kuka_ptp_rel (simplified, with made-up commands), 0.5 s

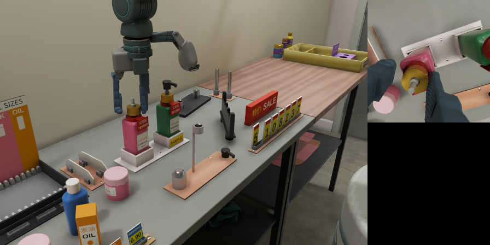R joints -2 45 82 0 52 -145, 673 21 154, 1 0 -100, -55 -83 -1, 47. Torso joints 268. Camera 79 508 474, 61 -66 -43, -74 -67 -1

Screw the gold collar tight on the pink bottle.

PTP_REL {A1 0.11, A2 0.76, A3 -1.49, A4 0.31, A5 0.78, A6 -15.90}
GRIP(18.7)
